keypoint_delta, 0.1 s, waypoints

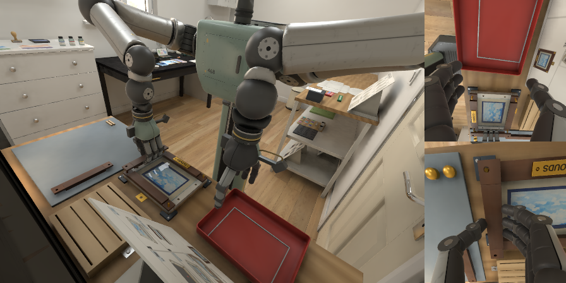R -183 437 530, 0 100 0, 80 0 -60, 22, tips 0 -22 145, 23 18 146, 0 18 147, -23 18 146. L 91 355 334, -1 100 0, -60 -1 -80, 105, tips 0 62 145, 23 -60 147, 0 -61 146, -23 -60 147. Base. Camera 498, 6 56 83, 99 -11 0

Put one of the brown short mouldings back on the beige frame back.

R500508500511500492487501510t500518493i500492497m500489496r500490497 L500500500497500496503500504t500500500i500500500m500500501r500500500 B500500500
